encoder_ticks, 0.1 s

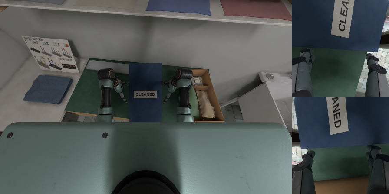R joints 5 -6 102 11 -107 8, 442 -140 156, 0 29 -96, 100 -7 -2, 126, tips 0 -75 146, 12 74 146, -12 74 147. L joints 5 -4 102 13 -107 8, 441 148 154, -1 -29 -96, -100 -7 3, 126, tips 0 75 146, 12 -74 146, -12 -74 146. Torso joints 901. Base. Head 0 66. Camera 113 -1 819, 41 0 -91, 0 -100 0
2109,1975,3210,2169,831,2138,126,0,-75,146,12,74,146,-12,74,147,2109,1999,3207,2197,831,2145,126,0,75,146,12,-74,146,-12,-74,146,901,0,0,2048,2048,2797

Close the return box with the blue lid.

2109,1978,3210,2172,831,2137,126,0,-74,146,12,75,146,-12,74,146,2109,1996,3207,2193,831,2142,126,0,75,146,12,-74,147,-12,-74,146,901,0,-3,2048,2048,2797
